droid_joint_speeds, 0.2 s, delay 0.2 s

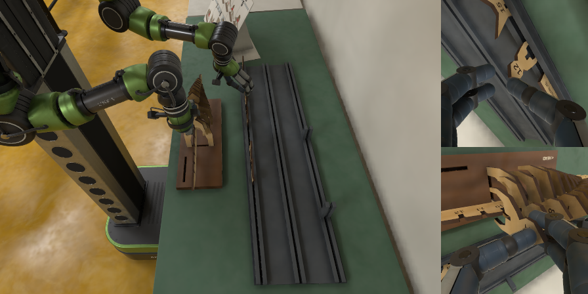R joints -12 -23 126 -8 -100 -80, 325 -113 209, 7 54 -84, -6 84 54, 0, tips 0 12 132, 12 24 151, -12 24 151. L joints -19 -2 91 -16 -99 -15, 480 125 104, 46 -8 -88, -69 59 -41, 12, tips 0 0 141, 12 -28 147, -12 -28 147. Torso joints 817. Base. Camera 451 -653 810, -6 59 -80, 100 0 -7

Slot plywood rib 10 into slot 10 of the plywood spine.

[0.00, -0.01, -0.06, 0.00, 0.08, 0.01, 1.00, 0.000, 0.000, 0.000, 0.000, 0.000, 0.000, 0.000, 0.000, 0.000, 0.00, 0.00, 0.00, 0.00, 0.00, 0.00, 0.91, 0.000, 0.000, 0.000, 0.000, 0.000, 0.000, 0.000, 0.000, 0.000, 0.000, 0.000, 0.000, 0.00]
